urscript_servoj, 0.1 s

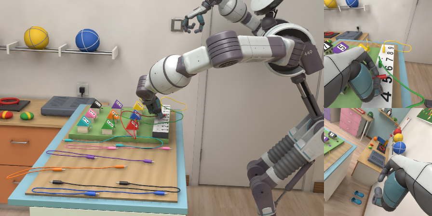R joints 151 95 -90 128 87 -86 34, 523 -457 401, -1 1 -100, 100 0 -1, 8, tips 24 38 133, 27 78 136, 8 54 93. L joints -47 126 51 100 149 -41 -44, 639 187 65, -41 -26 -87, -52 85 -1, 0, tips 24 -43 133, 27 -70 135, 9 -54 82. Torso joints 401. Base. Camera 457 2134 688, 8 -96 -28, -99 -10 5
servoj([2.6374, 1.6519, -1.5645, 2.2326, 1.5252, -1.4926, 0.5854]) # right
rq_move(238) # right
set_thumb([0.024, 0.038, 0.133]) # right
set_index([0.027, 0.078, 0.136]) # right
set_middle([0.008, 0.054, 0.093]) # right
servoj([-0.8274, 2.1905, 0.8847, 1.7467, 2.5933, -0.7142, -0.7694]) # left
rq_move(255) # left
set_thumb([0.024, -0.043, 0.133]) # left
set_index([0.027, -0.070, 0.135]) # left
set_middle([0.009, -0.054, 0.082]) # left
set_torso([0.401])
set_base([0.000, 0.000, 0.0000])

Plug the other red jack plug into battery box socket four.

set_thumb([0.024, 0.039, 0.133]) # right
set_middle([0.008, 0.054, 0.092]) # right
servoj([-0.8288, 2.1756, 0.8871, 1.7369, 2.5935, -0.7337, -0.7824]) # left
set_thumb([0.025, -0.046, 0.132]) # left
set_index([0.028, -0.068, 0.134]) # left
set_middle([0.009, -0.054, 0.081]) # left
set_base([0.000, 0.000, -0.0001])
